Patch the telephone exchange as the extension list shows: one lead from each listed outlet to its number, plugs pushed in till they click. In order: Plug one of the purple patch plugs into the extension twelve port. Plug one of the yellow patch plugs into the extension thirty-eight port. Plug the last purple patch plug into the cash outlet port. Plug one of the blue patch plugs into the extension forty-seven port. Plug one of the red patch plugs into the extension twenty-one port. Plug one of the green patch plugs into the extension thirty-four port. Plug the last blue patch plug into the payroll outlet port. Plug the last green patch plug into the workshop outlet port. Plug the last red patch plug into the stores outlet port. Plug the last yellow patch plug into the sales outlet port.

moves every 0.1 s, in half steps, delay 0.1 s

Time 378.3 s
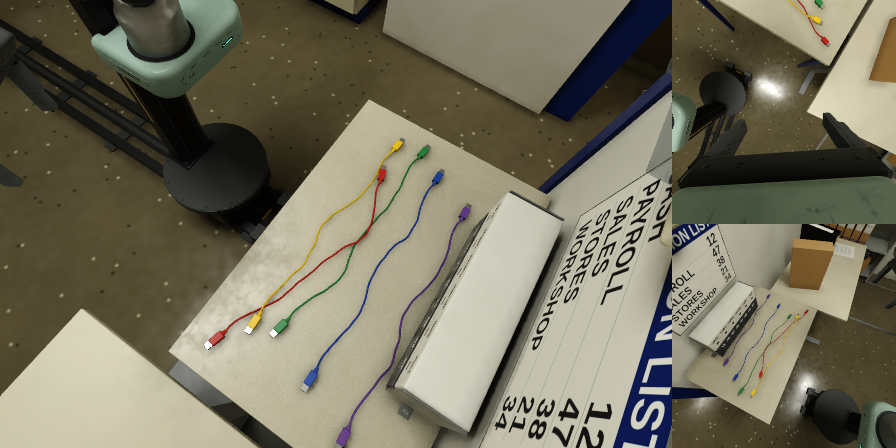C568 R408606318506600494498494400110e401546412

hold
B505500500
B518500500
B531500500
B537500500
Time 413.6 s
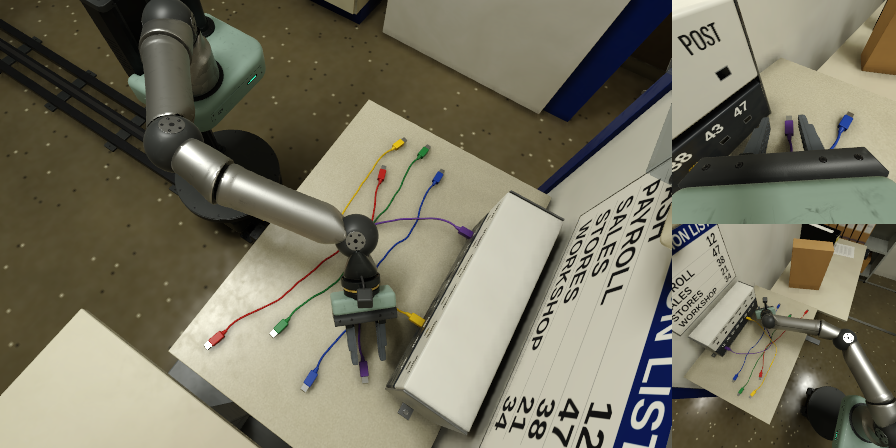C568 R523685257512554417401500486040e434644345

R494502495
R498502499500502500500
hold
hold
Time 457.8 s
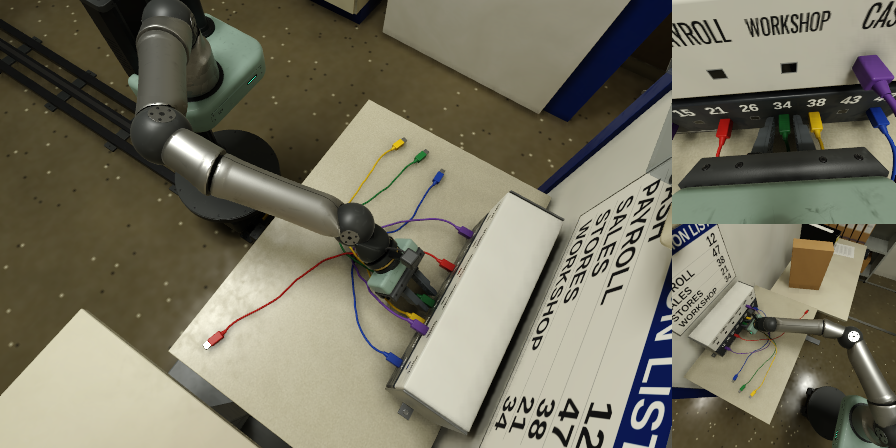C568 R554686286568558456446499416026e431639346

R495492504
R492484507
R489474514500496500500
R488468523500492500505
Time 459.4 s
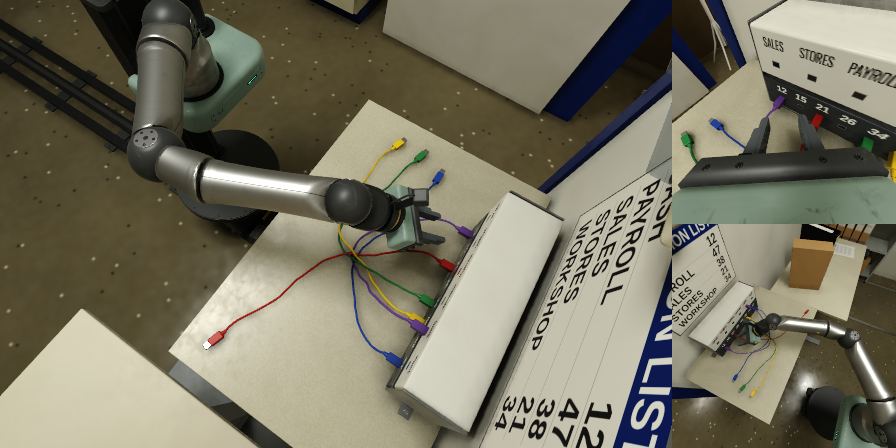C568 R559674321581558508510499401040e425649343

R515506561500464500500
R515506561502464501500
R513508559502464501500
R513508559500464500500
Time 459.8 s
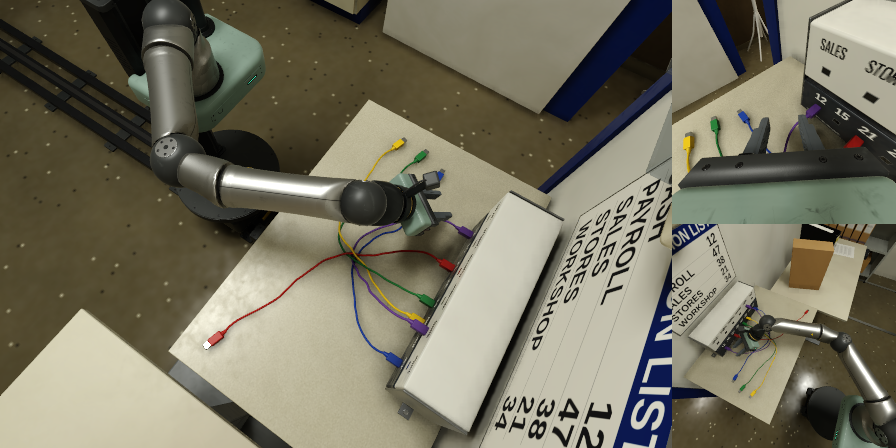C568 R563675334575558530537500407040e433656344

R512512558500464500500
R512516558500464500500
R511520555500464500500
R509522552500466500500
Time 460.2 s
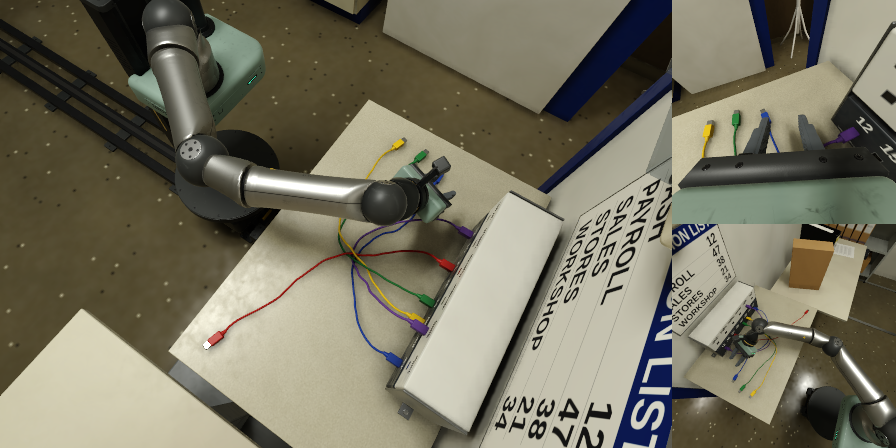C568 R566678347564558550561500421040e442660347

R508524546500468500500
R508524540500472500500
R506520532500478503500
R503514522499484502500
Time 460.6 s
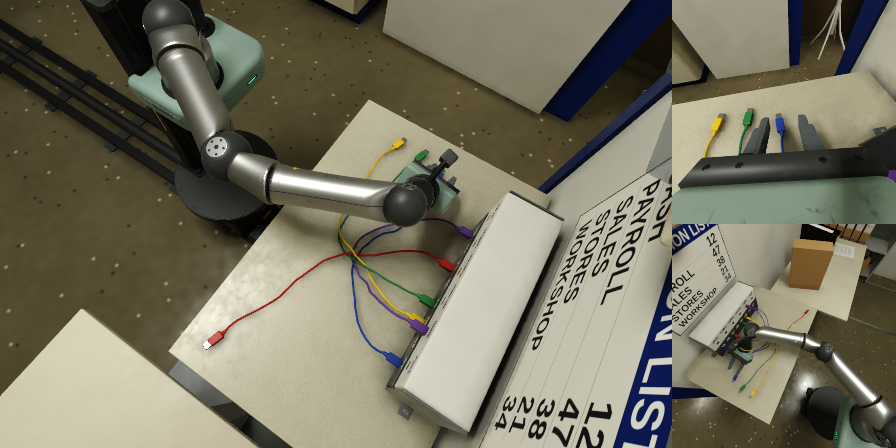C568 R567683357551558563578500437040e453663351

R502510514500490500500
R500506507500494500500
hold
hold
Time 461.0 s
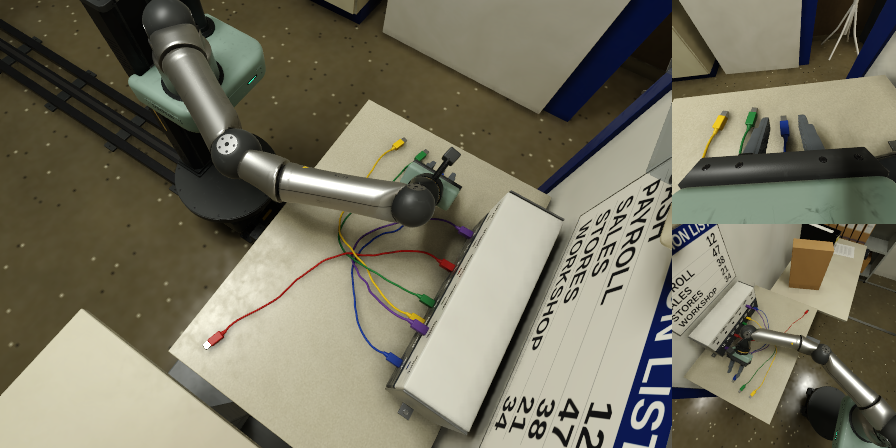C568 R568685360546559566582500443040e457663353

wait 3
R503506502500498500497
R504514505500498500489
R506528509502496501500
R506536512500494500496
